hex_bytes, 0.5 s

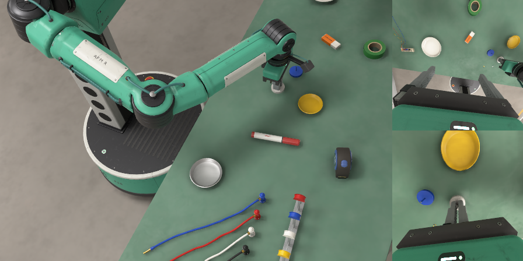R 78 1129 823, 0 100 0, -45 0 -89, 6. L 192 886 1066, 0 100 0, -45 0 -90, 110. Camera 1149, -13 85 51, 99 15 0

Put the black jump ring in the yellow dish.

7FE8027D67FB7FA800CFC800800800800800800000
